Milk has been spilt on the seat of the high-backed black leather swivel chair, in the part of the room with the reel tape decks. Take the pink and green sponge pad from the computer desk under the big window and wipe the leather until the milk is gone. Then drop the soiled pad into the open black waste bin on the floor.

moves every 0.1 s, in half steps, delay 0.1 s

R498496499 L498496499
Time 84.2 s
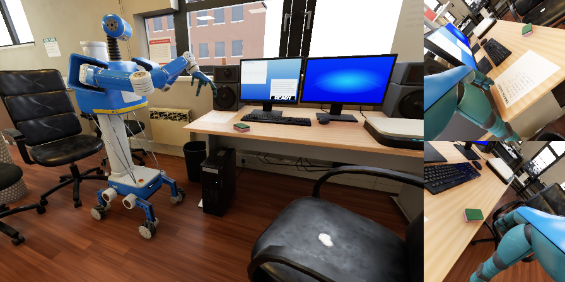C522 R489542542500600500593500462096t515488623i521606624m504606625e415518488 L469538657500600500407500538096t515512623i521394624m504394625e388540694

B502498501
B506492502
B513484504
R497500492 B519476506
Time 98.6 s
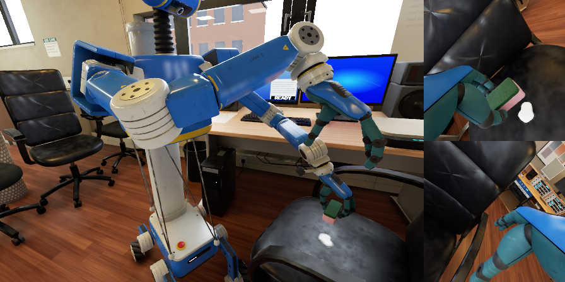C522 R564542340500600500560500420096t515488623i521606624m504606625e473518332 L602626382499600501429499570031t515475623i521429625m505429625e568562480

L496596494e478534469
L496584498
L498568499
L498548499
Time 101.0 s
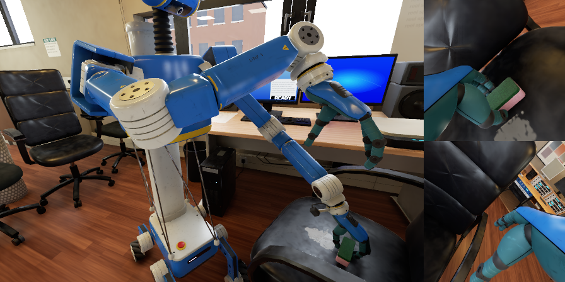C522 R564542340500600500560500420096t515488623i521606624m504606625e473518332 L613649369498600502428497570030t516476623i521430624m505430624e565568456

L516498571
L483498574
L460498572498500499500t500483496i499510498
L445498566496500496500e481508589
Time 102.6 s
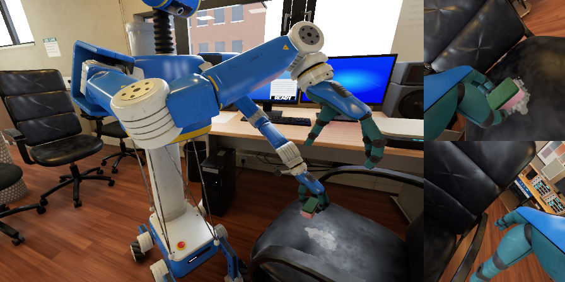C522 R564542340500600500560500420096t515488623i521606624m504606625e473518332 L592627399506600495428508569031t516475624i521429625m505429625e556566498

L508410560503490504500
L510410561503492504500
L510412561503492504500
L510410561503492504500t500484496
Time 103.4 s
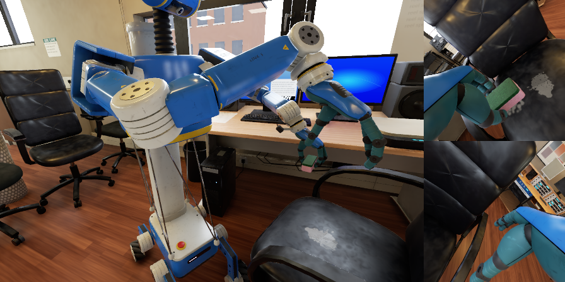C522 R564542340500600500560500420096t515488623i521606624m504606625e473518332 L596590425501600498420502560031t515475624i521430625m505429625e559532522

L510418556504492502500
L506444538504494502500
L501474516
hold
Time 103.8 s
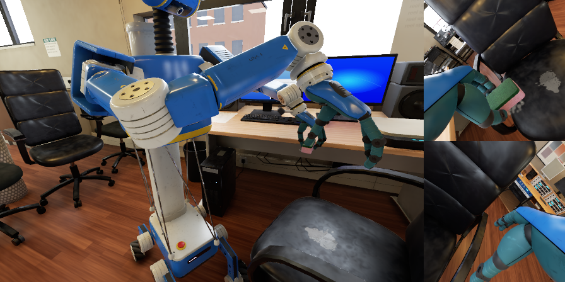C522 R564542340500600500560500420096t515488623i521606624m504606625e473518332 L597579433500600500418500557031t515475624i521430625m505429625e555525528

hold
hold
hold
hold
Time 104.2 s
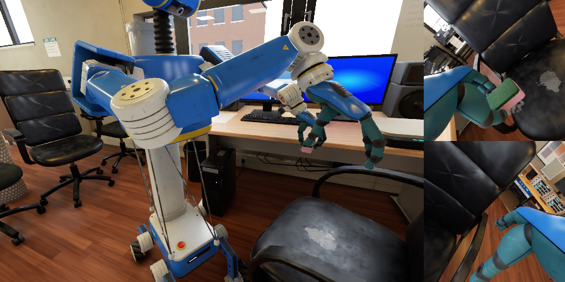C522 R564542340500600500560500420096t515488623i521606624m504606625e473518332 L598579433500600500418500557031t515475624i521430625m505429625e555525528

B495500504
B487499512
B478498522
B468497531
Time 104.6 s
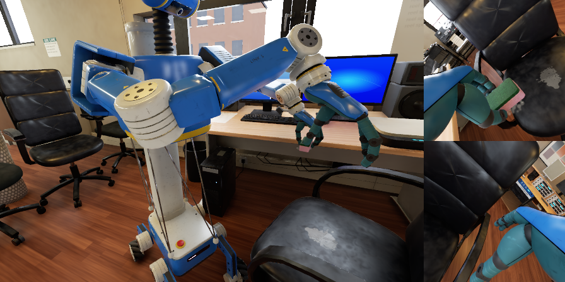C522 R565542347499600500563501422096t515488623i521606624m504606625e474518337 L595579441500600500416500554031t515475624i521430625m505429625e549525535

B459496539
B452495546
B446494553
B440493559
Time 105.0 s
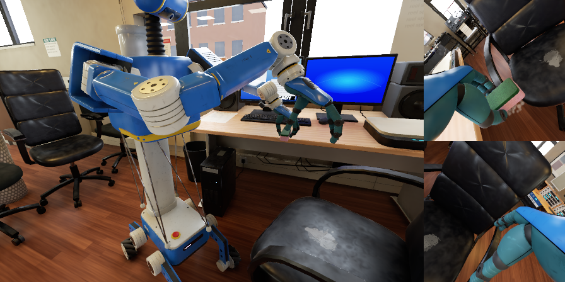C522 R563542373500600500571500430096t515488623i521606624m504606625e474518350 L583579470500600500410500544031t515475624i521430625m505429625e530525554

B435492563
B432491566
B430491568
B431491568
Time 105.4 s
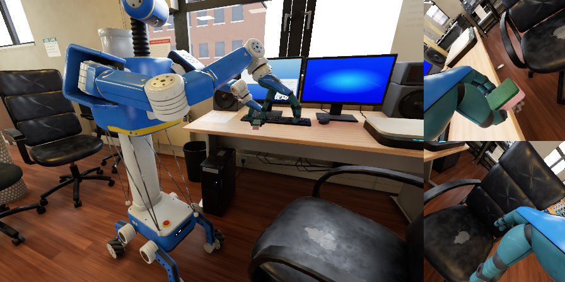C522 R554542416499600500583500444096t515488623i521606624m504606625e471518374 L555579514500600500403500526031t515475624i521430625m505429625e489525585

B432492567
B434492565
B437492561
B442493557
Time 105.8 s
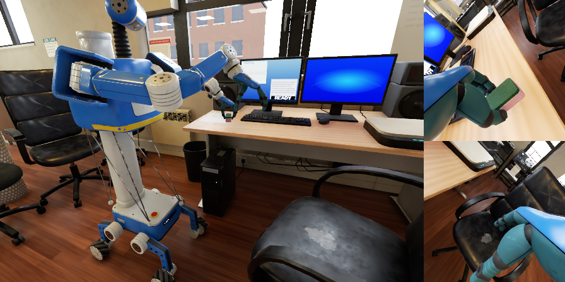C522 R537542456500600500592500462096t515488623i521606624m504606625e464518400 L518579553500600500400500507031t515475624i521430625m505429625e440525610

B448494551
B455495544
B463496536
B472498528
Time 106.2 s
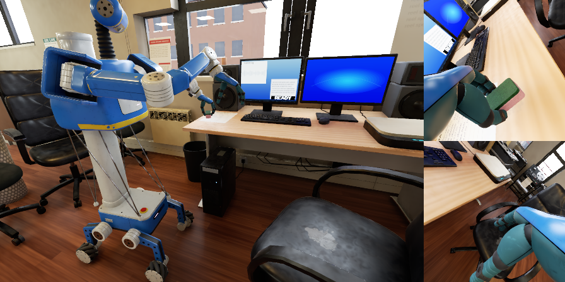C522 R518542483500600500597500476096t515488623i521606624m504606625e454518418 L487579576500600500400500492031t515475624i521430625m505429625e398525622

B481499519
B491499509
B497504504
B497514505
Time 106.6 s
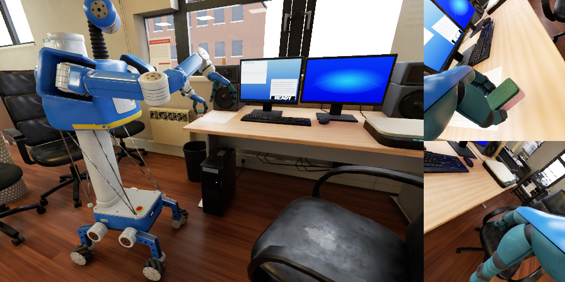C522 R512542492500600500598500480096t515488623i521606624m504606625e450518425 L476579583500600500401500488031t515475624i521430625m505429625e382525626

B493526508
B489538513
B486548517
B484556519
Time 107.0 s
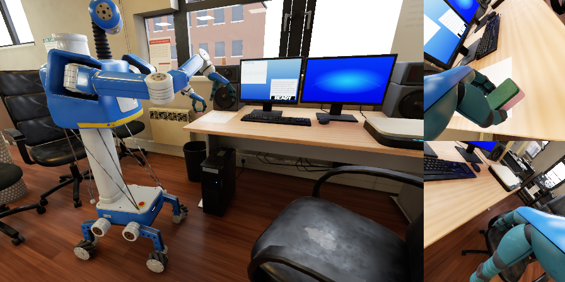C522 R511542512500600501599500484096t515488623i521606624m504606625e451518445 L471579602500600501401500484031t515475624i521430625m505429625e374525642

B483559521
B482561523
B482560522
B483556521
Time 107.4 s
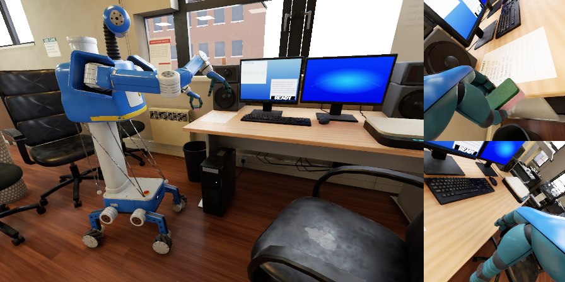C522 R507542550500600500600500490096t515488623i521606624m504606625e451518478 L462579637500600500403500477031t515475624i521430625m505429625e363525670

B485550519
B488542515
B491531511
B495518507
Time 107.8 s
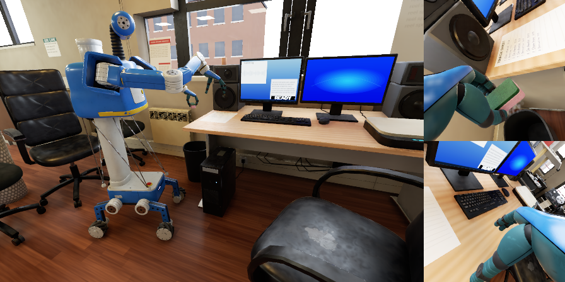C522 R503542575500600499600500495096t515488623i521606624m504606625e451518497 L453580660500600499404500473031t515475624i521430625m505429625e354525686

hold
Lt502483496i500511498m499506499
L500494491
hold
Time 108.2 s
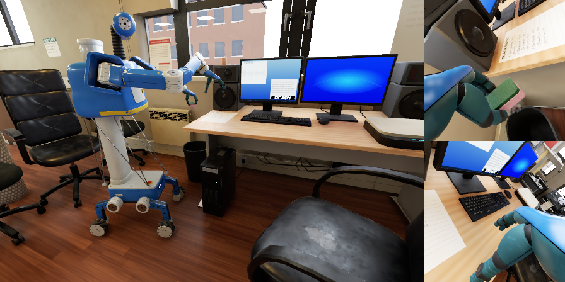C522 R502542577500600500600500495096t515488623i521606624m504606625e450518502 L452579662500600500404500472031t515475624i521429625m504429625e352525690

hold
hold
hold
hold
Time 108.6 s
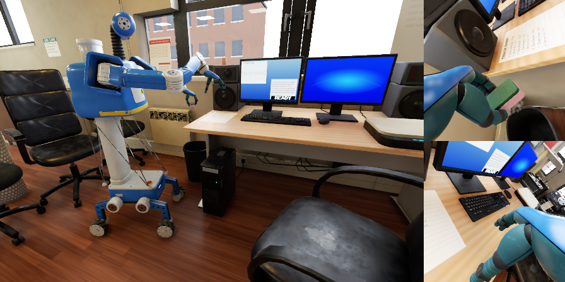C522 R502542578500600500600500496096t515488623i521606624m504606625e450518503 L452579663500600500404500472031t515475624i521429625m504429625e352525690

hold
L499518506500498500500
L499544520500494500500
L500574531500490500500
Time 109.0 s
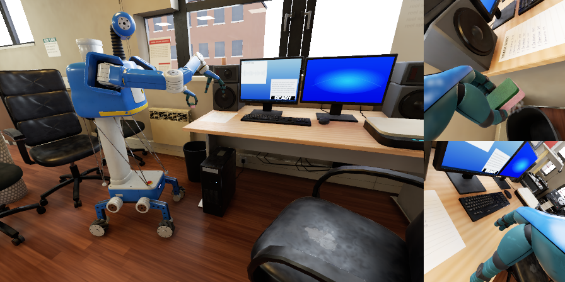C522 R502542578500600500600500496096t515488623i521606624m504606625e450518503 L452583664500600500404500471031t515475624i521429625m504429625e352526690

L501592538500488500500
L501602543501488498500
L501602543501488498500
L501602543501488498500
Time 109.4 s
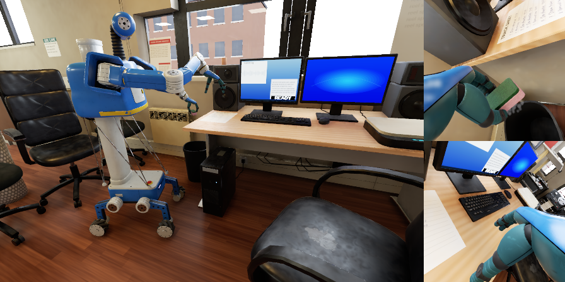C522 R502542578500600500600500495096t515488623i521606624m504606625e450518503 L453601672500600500407500464031t515475624i521429625m504429625e351534688

L502602541500486500500e509560478
L502602541500486500500e512558477
L502600541500488500500
L500602540501488498500
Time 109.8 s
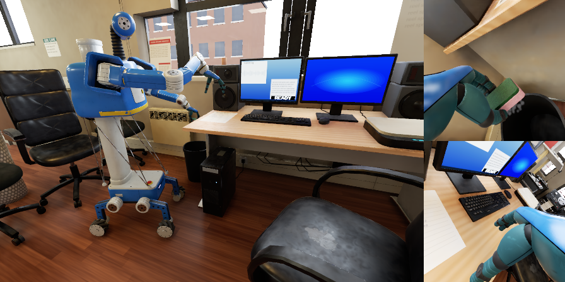C522 R502542578500600500600500496096t515488623i521606624m504606625e450518503 L453624681500600499411499455031t515475624i521429625m504429625e353549682

L502602537503486499500
L500602531503486499500
L502600528500490500500
L500598522500494500500
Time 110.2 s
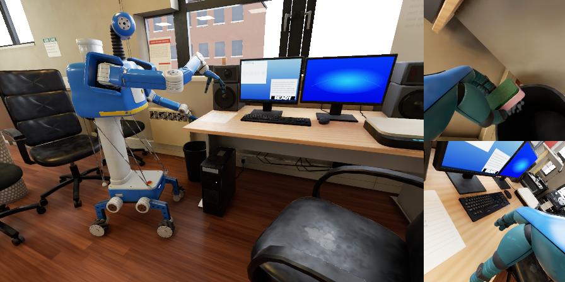C522 R502542578500600500600500496096t515488623i521606624m504606625e450518503 L454643687500600500415500448031t515475624i521429625m504429625e356559677

L501598516
L498598508
L498596504
L499594502
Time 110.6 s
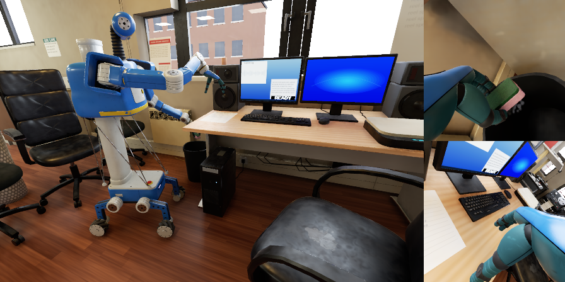C522 R502542578500600500600500495096t515488623i521606624m504606625e450518503 L454664690499600499415499447031t515475624i521429625m504429625e363569669

L498592499
L500578500
L498560499
L498530499
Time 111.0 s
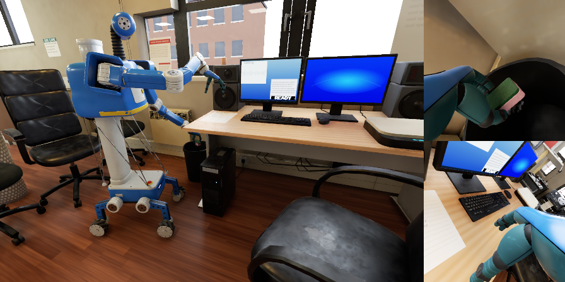C522 R502542578500600500600500495096t515488623i521606624m504606625e450518503 L454681691499600500415499447031t515475624i521429625m504429625e374576660

L497508501
hold
hold
L498496499
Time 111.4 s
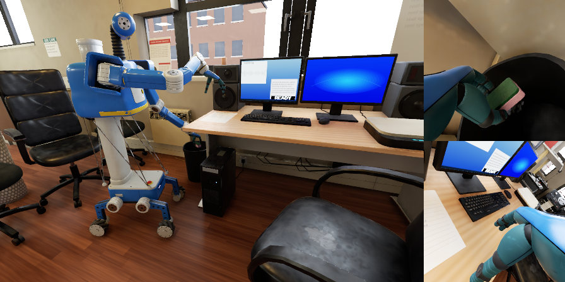C522 R502542578500600500600500495096t515488623i521606624m504606625e450518503 L454684691500600500415500447031t515475624i521429625m504429625e378578658

Lt500492498i500506499m500503499
Lt500501500i500501500m500501500
Lt500502500i500498500m500498500
Lt500503500i500496500m500496500
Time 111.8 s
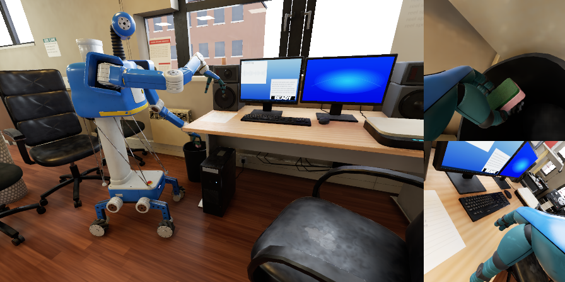C522 R502542578500600500600500495096t515488623i521606624m504606625e450518503 L454684691500600500415500447033t515477624i521429625m503429625e377578658

Lt500509500i500489500m500489500
Lt500523500i500476499m500477499
Li500482500m500482500
Lt500513500i500490500m501490500
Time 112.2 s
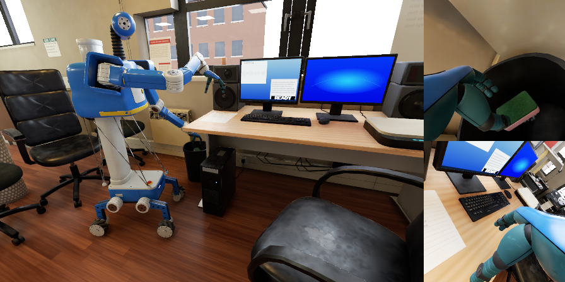C522 R502542578500600500600500496096t515488623i521606624m504606625e450518503 L454684691500600500415500447072t515496625i521408625m503409625e377578658

hold
Li500501500
L497484496
L492464489
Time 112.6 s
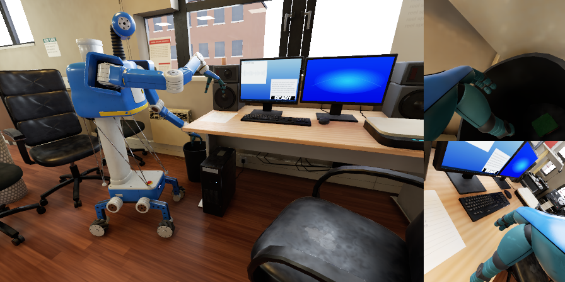C522 R502542578500600500600500496096t515488623i521606624m504606625e450518503 L454684691499600500415499447077t515499624i521408626m504407625e377578658

L487436482e435482528
L479410474e418470535
L477394471e416462539
L476392468e425460534
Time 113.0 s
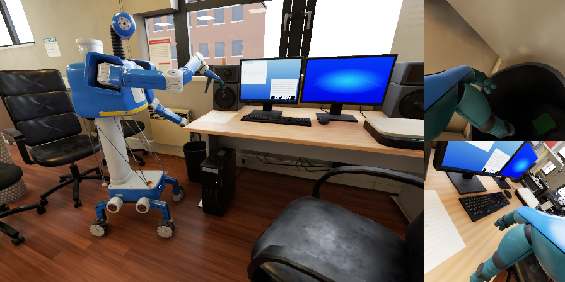C522 R502542578500600500600500496096t515488623i521606624m504606625e450518503 L451671687500600500416500447077t515499624i521408625m504407625e366575662

L478402471e441462529
L482420478e455468523
L487446485e474478516
Le489490508
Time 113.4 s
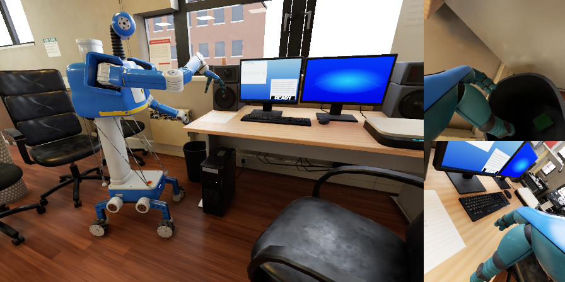C522 R502542578500600500600500495096t515488623i521606624m504606625e450518503 L447653682500600500416500447077t515499624i521408625m504408625e351567668

L499490497
hold
hold
hold
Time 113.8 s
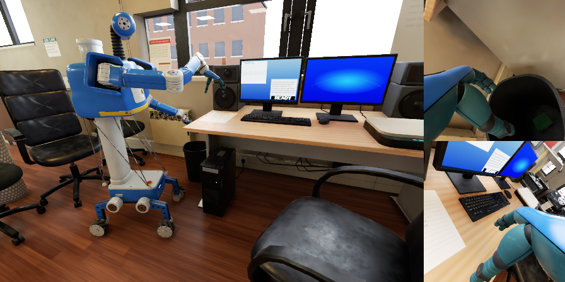C522 R502542578500600500600500496096t515488623i521606624m504606625e450518503 L447652682500600500415500447077t515499624i521408625m504408625e351566669

hold
L500498500
hold
hold
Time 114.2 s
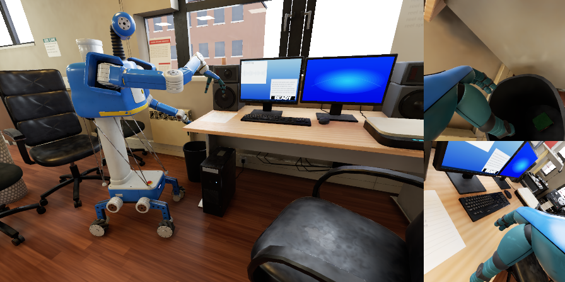C522 R502542578500600500600500496096t515488623i521606624m504606625e450518503 L447652682500600500415500447077t515499624i521408625m504408625e351566669

hold
hold
hold
hold
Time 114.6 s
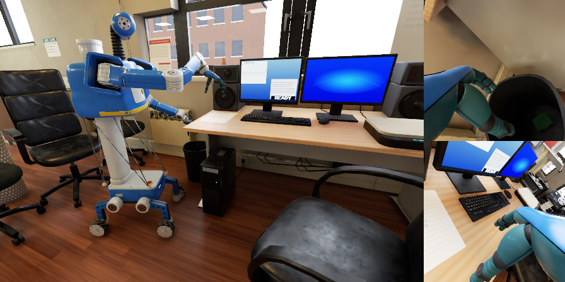C522 R502542578500600500600500496096t515488623i521606624m504606625e450518503 L447652682500600500415500447077t515499624i521408625m504408625e351566669

hold
hold
hold
hold
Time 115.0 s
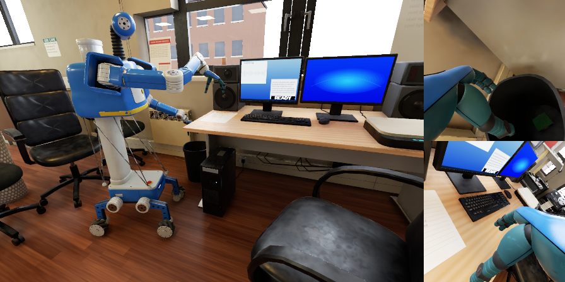C522 R502542578500600500600500495096t515488623i521606624m504606625e450518503 L447652682500600500415500447077t515499624i521408625m504408625e351566669

hold
hold
hold
hold
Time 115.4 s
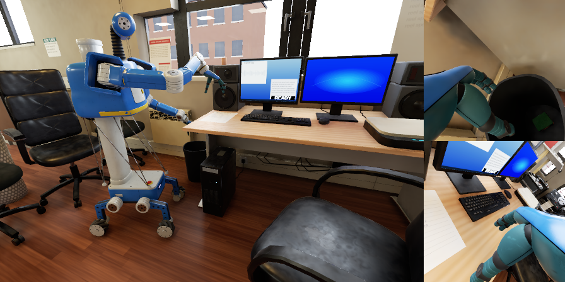C522 R502542578500600500600500495096t515488623i521606624m504606625e450518503 L447652682500600500415500447077t515499624i521408625m504408625e351566669

hold
